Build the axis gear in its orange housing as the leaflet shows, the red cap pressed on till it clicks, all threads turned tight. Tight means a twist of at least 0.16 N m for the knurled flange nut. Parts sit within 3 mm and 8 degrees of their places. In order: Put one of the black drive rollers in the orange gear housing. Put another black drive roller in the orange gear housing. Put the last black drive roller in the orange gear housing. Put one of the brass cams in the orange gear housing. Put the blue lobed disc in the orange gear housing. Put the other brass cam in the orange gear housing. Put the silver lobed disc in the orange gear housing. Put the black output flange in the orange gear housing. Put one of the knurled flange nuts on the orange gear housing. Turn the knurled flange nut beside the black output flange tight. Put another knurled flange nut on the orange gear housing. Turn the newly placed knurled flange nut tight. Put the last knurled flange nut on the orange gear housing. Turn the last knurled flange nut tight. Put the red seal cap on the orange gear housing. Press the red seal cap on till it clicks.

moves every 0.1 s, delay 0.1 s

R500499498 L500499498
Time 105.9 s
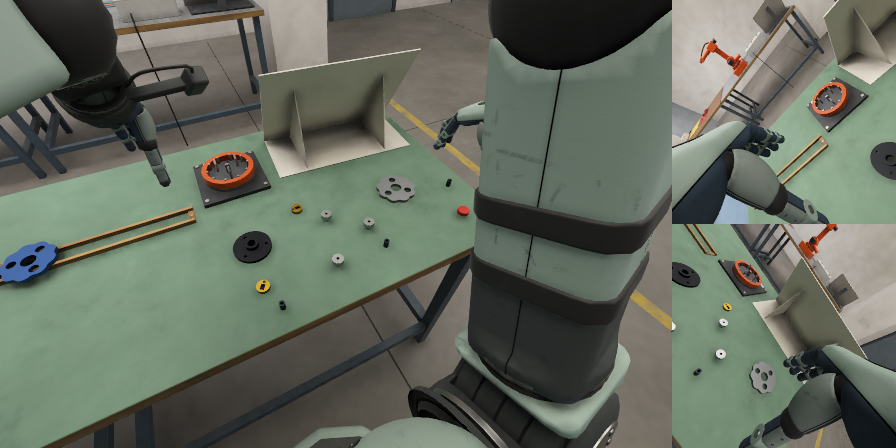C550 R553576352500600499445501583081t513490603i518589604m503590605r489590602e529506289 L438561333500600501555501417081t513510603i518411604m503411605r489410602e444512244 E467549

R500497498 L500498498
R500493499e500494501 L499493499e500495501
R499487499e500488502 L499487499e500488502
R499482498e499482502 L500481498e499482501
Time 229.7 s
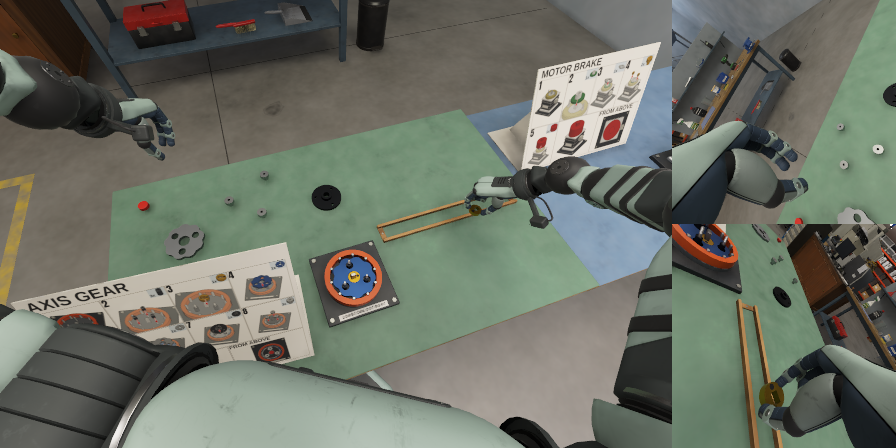C561 R585654348500600500414500551014t513521604i514556605m505538552r492536547e596561286 L426594342500600500497500400018t512477605i520446605m505446605r492466555e381554272 E512560

R489499493
R481499489500501500500
R471499485500502500500t502510498i500490498
R460499479500503500500
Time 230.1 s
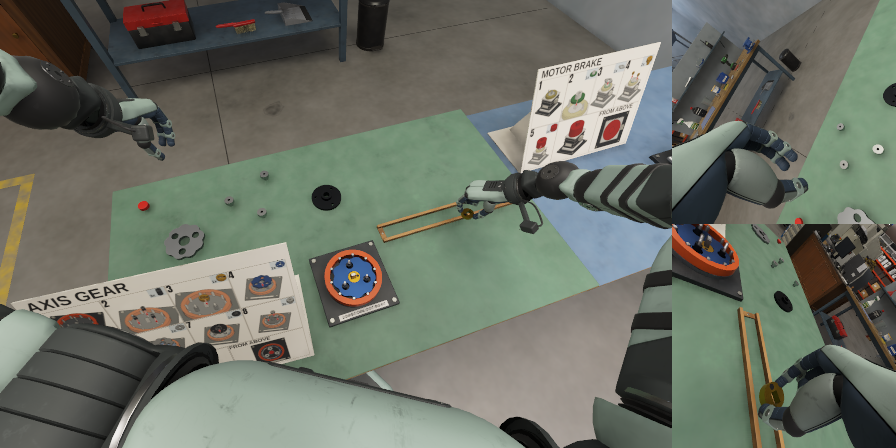C561 R579654345500600500415500553014t513521604i514556605m505538552r492536547e594557287 L426594342500600500497500400018t512477605i520446605m505446605r492466555e381554272 E512560

R453499475500504500500
R449499473500504500500
R448500473500503500500
R448500473500503500500
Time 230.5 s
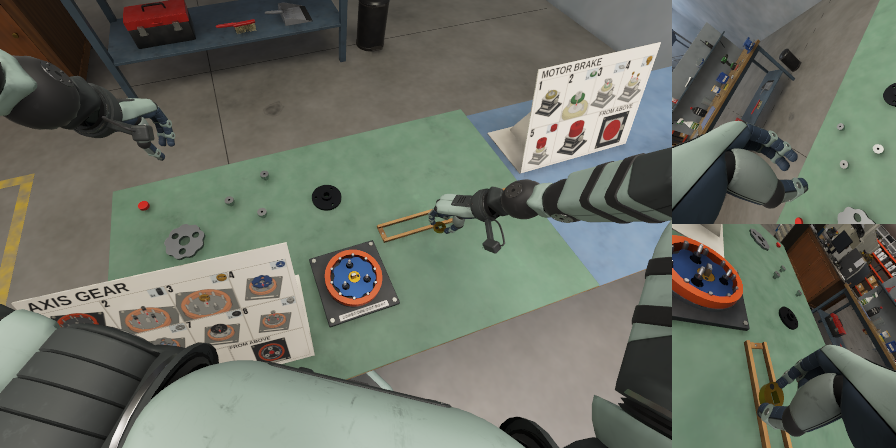C561 R557654334500600500418500558014t514521604i512556605m505538552r492536547e584545289 L426594342500600501497501400018t512477605i520446605m505446605r492466555e382554272 E512560

R447500472500504501500
R447499472500504501500
R448499473500504500500
R448499473500504500500
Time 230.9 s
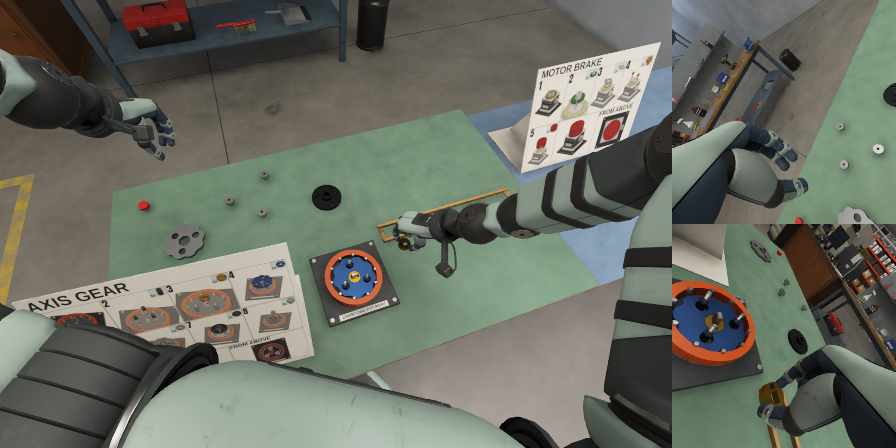C561 R537654324499600500421499562014t514521604i512556605m505538552r492536547e576542291 L426594342500600500497500400018t512477605i520446605m505446605r492466555e381554272 E512560

R448500473500503500500t500510498i502490497
R453501475500503500500
R459503478500503500500
R473509485
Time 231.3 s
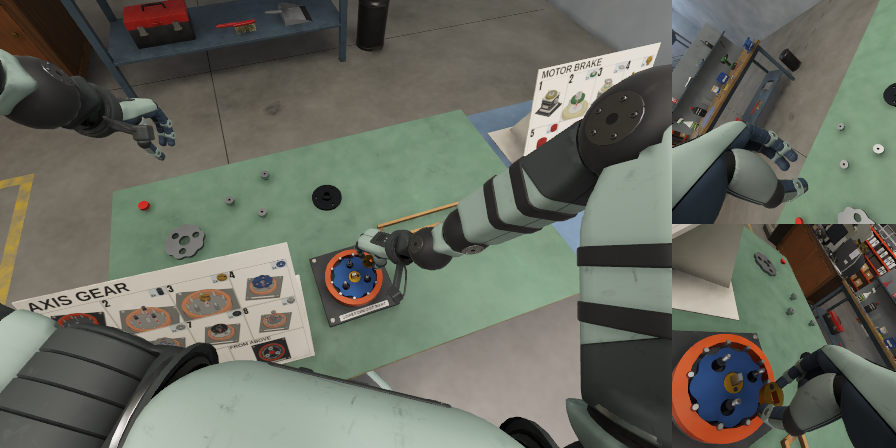C561 R515654313500600500425500566014t514520604i513556605m505538552r492536547e558540294 L426594342500600500497500400018t512477605i520446605m505446605r492466555e382553272 E512560

R486513491500501501500
R496509496
hold
hold
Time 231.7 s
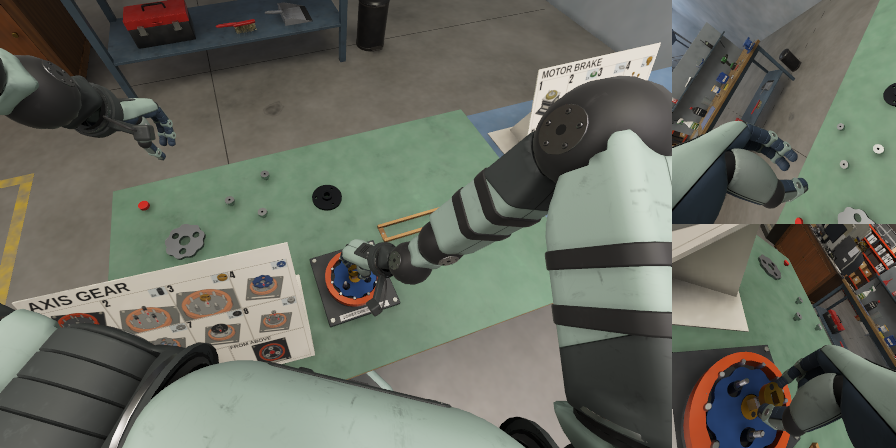C561 R511658311499600500425500567014t514520604i513556605m505538552r492536547e555544295 L426594342500600500497500400018t512477605i520446605m505446605r492466555e382553272 E512560

Rt499511498
hold
hold
hold
